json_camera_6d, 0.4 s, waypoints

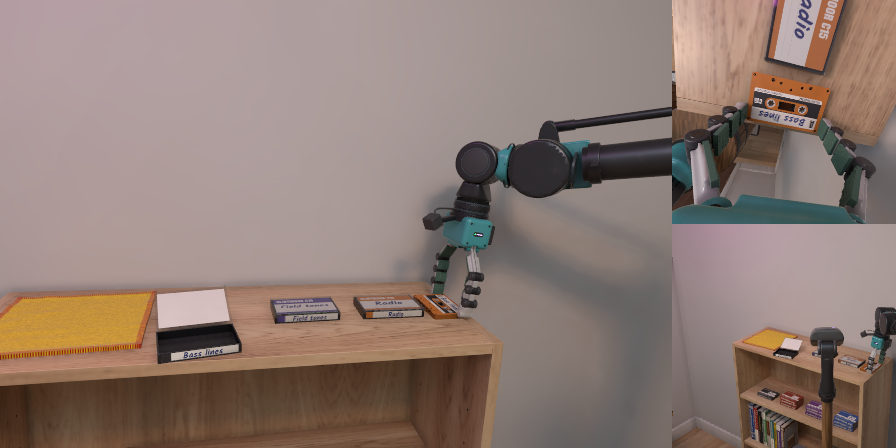R 210 142 838, -18 97 16, -22 -19 96, 99. Camera 302, 5 -98 -19
{"arm": {"position": [0.210, 0.142, 0.838], "rotation": [-0.960, -0.135, -0.243, -0.216, -0.192, 0.957], "gripper": 0.099}}

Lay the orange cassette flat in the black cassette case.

{"arm": {"position": [0.199, 0.097, 0.823], "rotation": [-0.969, -0.142, -0.203, -0.175, -0.191, 0.966], "gripper": 0.091}}
